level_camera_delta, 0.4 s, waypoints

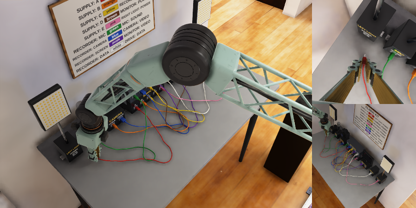R -322 1111 715, -16 99 5, 31 0 95, 12. Base. Camera 1168, -3 74 67, 100 4 0

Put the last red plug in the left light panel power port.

R461500493501533500488 B500500500
